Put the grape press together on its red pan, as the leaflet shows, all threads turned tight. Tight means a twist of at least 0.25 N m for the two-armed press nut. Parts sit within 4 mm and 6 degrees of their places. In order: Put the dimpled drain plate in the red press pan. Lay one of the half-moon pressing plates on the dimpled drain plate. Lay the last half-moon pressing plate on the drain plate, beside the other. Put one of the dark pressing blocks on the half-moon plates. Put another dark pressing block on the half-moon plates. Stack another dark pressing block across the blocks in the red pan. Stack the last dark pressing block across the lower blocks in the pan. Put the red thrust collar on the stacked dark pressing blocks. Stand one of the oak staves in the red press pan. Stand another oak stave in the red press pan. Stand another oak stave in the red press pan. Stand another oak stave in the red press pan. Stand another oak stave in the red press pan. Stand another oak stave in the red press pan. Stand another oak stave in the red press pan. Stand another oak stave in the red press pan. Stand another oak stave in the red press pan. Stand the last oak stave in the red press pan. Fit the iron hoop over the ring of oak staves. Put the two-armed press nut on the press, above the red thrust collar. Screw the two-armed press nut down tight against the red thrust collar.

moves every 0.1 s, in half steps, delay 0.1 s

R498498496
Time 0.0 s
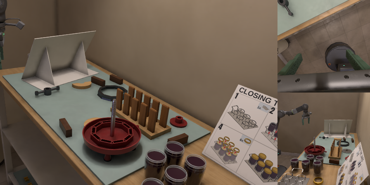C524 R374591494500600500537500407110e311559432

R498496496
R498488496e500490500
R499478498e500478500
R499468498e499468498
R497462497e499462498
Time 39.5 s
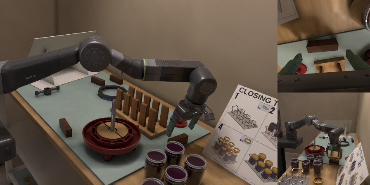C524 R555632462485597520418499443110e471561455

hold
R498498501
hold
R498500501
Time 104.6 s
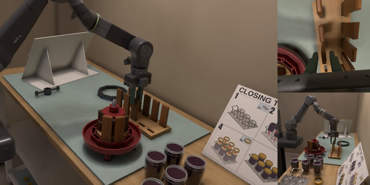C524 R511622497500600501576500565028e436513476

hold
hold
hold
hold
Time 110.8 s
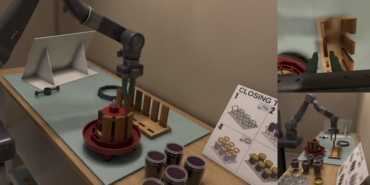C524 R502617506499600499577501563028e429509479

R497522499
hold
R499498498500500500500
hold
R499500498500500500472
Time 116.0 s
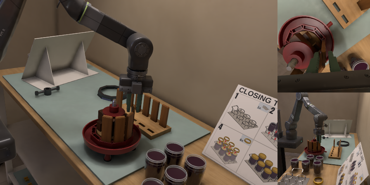C524 R508610454500600501600500508022e429501454

R486452554500484500500
R477474584500478500500
R475498598499474498500
R473516599500472500500
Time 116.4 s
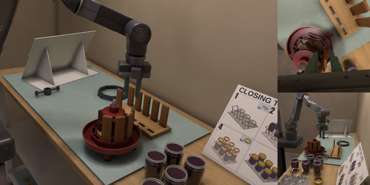C524 R505601467500600501598500521028e424499457

R475526598500470500500
R475528598500468500500
R473530599500468500500
R473530599502470499500
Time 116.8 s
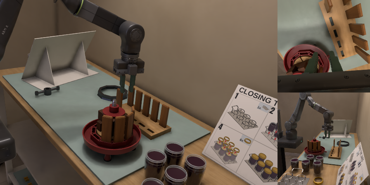C524 R500606488500600500590500543028e423500467

R475530598502472499500
R476530595500474500500
R478534590500476500500
R480538579502482499500
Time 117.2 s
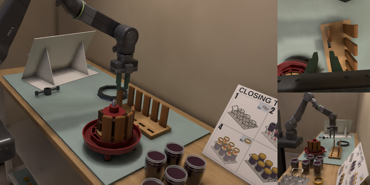C524 R495613510500600500580500560028e423504478

R488542547502490499500
R494538516
R497522499
hold
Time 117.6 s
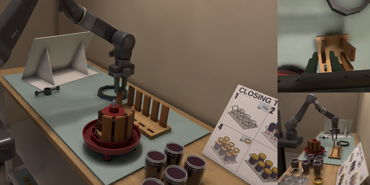C524 R493622518500600500576500566028e425509485

hold
R499498498
hold
hold
hold
R499498498
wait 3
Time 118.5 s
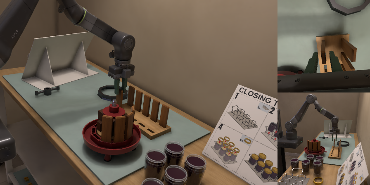C524 R493622518500600501576500565028e425509486

R499500498500500500472
hold
hold
R497498499
hold
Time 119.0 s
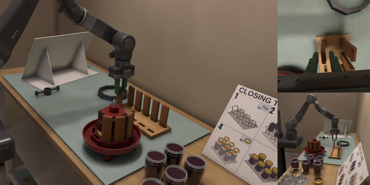C524 R494622518500600501576500565015e425509486

hold
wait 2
R497494499
R497486499
R499474498
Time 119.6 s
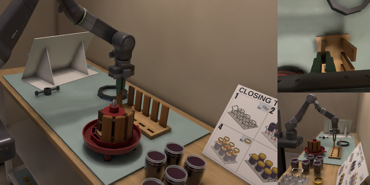C524 R493622518500600501576500565009e425509485

R499464498
R499452498
R498440501
R502444480
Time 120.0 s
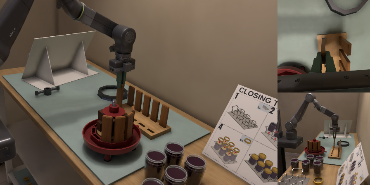C524 R494613518500600501576500565009e423506484

R510462441
R516476410
R518480401
R518480401
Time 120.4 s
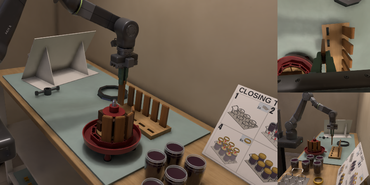C524 R496606504500600501576499565009e420502476

R517478399
R517478399
R517480399
R518486401498500501500
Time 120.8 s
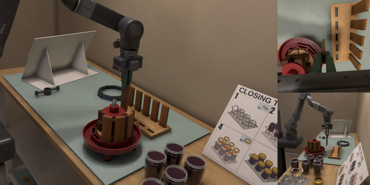C524 R500601483500600501576499565009e420498466

R518494405
R515504424
R507518451
R500518476
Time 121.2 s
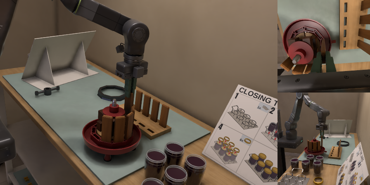C524 R504601465499600501576500565009e422498458

R498508490
R497500499
hold
hold
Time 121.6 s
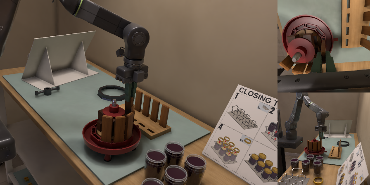C524 R504604463499600500576500565009e424499457

hold
hold
R494496501
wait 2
R498500501
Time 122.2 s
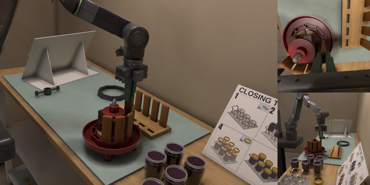C524 R504603463499600500576500565009e424498457

hold
hold
R498506501
R498518501499502498500
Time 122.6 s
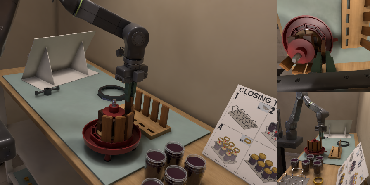C524 R504604463499600500576500565009e424499457

R498524501
R496524500
R496534500
R497542499501500502513
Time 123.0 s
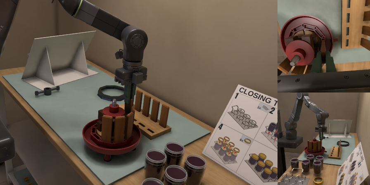C524 R504606463501600500576499565009e425499458

R501540497
hold
hold
hold
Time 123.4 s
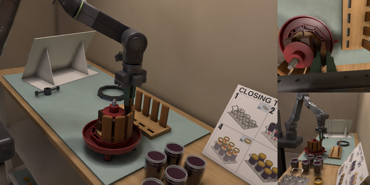C524 R503610463500600500576500565021e426500458

hold
hold
hold
hold
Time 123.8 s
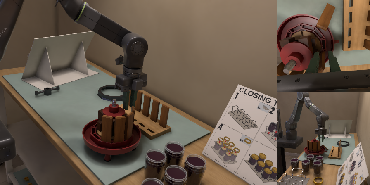C524 R504611463500600500576500565022e427501458

hold
hold
hold
hold
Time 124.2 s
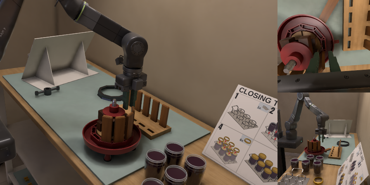C524 R504611463500600500576500565022e427501458

R497490499
R495486504499500498500
R488502523492510492500
R479526546481520486500
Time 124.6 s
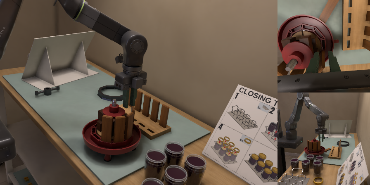C524 R504610464501600499577500564022e426500458

R471544565471532482500
R465552576462540477500
R462554578457546477500
R461554576454548479528
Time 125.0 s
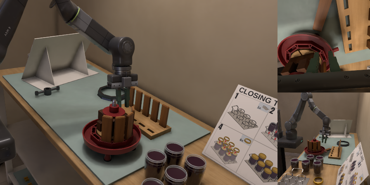C524 R499618476510597478588501547022e424502471

R462558569453544483500
R466560563460540489500
R474554542473528494500
R484544522486514497500
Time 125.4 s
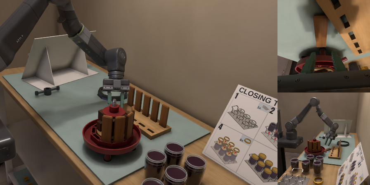C524 R491632493507581442599500513049e429517494

R492524506495506498500
hold
hold
hold
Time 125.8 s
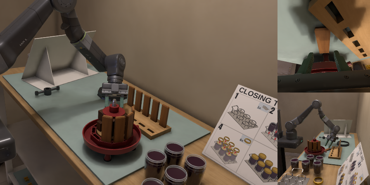C524 R489637494506579439600500509050e431524500

hold
hold
R501498497
hold
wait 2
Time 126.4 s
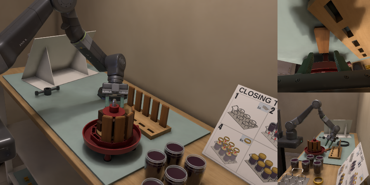C524 R490637494506579439600500509050e431524499

R497514499501504502500
R499530498501506502500
R499534498
R499528498
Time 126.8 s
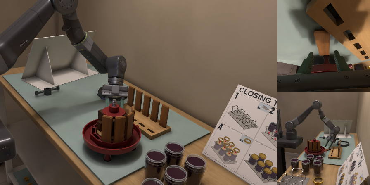C524 R490640494504579439600501507050e433526500

R499520498
R499516498
hold
hold
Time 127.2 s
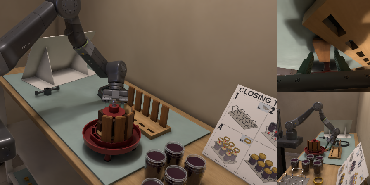C524 R490645494503579439600501506050e435529502

R497498499500500500473
hold
hold
hold
hold
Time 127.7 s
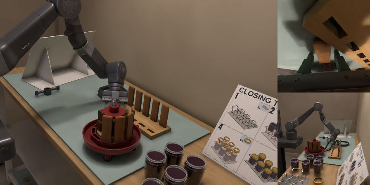C524 R490646494503579439600501506050e435530502

hold
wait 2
R500492500
R500482500
R498474501
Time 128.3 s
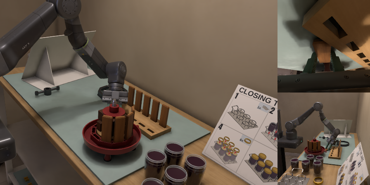C524 R490645494503579439600501506033e435529502

R497470503
R498470510
R498468516
R498464512
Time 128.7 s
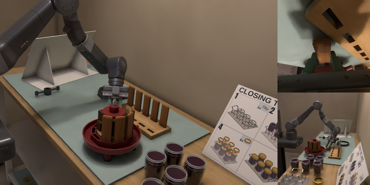C524 R490639495503579439600501506033e433526500

R497458503502504499500
R490454498513524499500
R484456498525544498500
R480462500533558495500
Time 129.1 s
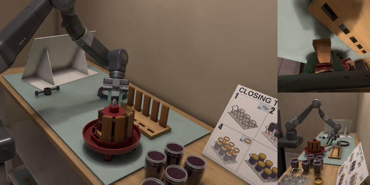C524 R489631497500581442600500499033e430521498

R478468499535566491500
R478472499536568489500
R477474497534568483500
R480476498532568478500
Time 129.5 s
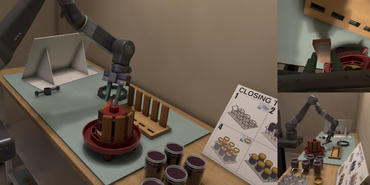C524 R485624497484594468589500454033e428511486

R481478497528568475500
R484478494525566472500
R485478491521566467500
R487478490517568464500
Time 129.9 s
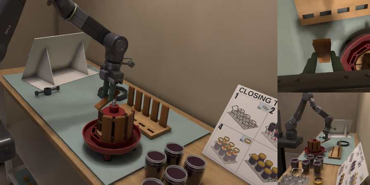C524 R481620496494600495555500417033e419500475

R490478487513568464500
R493480479506566465500
R496482476502564464500
R499484472498560466500
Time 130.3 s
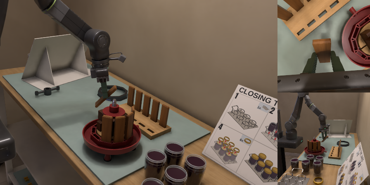C524 R479616494517599502514500401033e406493469

R502488469496558467500
R505492465492560466500
R509496459488564466500
R511498456481568467500
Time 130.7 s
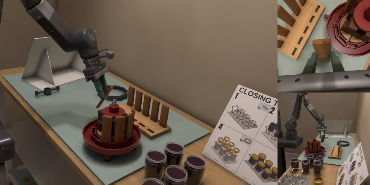C524 R479613487541590484464499407033e402491469

R514498452477568466500
R512498453474568470500
R510500452472566475500
R509502455474556481500
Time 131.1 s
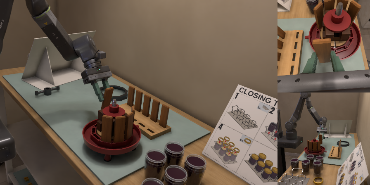C524 R482613477543574449424499435033e410497478

R507502460482538488500
R505500472489520496500
R500500485
hold
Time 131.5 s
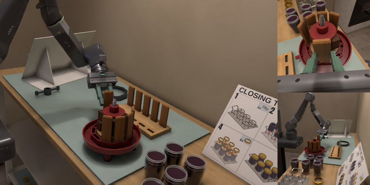C524 R484613469531562427408500461033e419504484

hold
hold
R500500500
R500504500501500497500
R498508501
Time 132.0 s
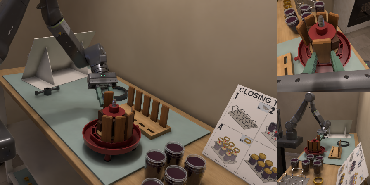C524 R484613468530561427408499461033e419505484

R497512499
R497518499
R499522498
R498526501
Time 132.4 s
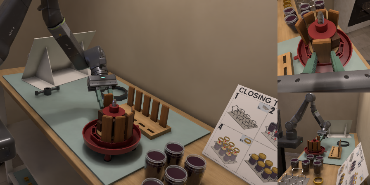C524 R484616468531561427408500461033e420506486

R498522501
R498512501
R497504499
hold
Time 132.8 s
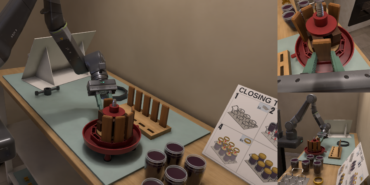C524 R484621469531561427408500461033e423509488

hold
R497500499503500501513
hold
hold
R498500501500502500500
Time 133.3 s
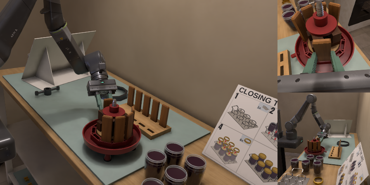C524 R484621468531561427408500461033e423509487

hold
hold
R496494502
R494490507
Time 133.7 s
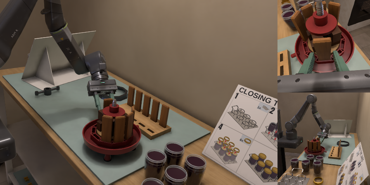C524 R484621469530561427408500462046e423509488

R492484517
R487478525
R488468523502498499482
R494456511503498501500
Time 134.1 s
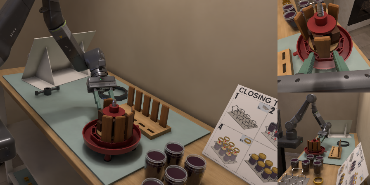C524 R483619471530561427408500462046e420507488

R511440504509496505500
R532426508519494509500
R553434512528490514500
R573460517531488515500
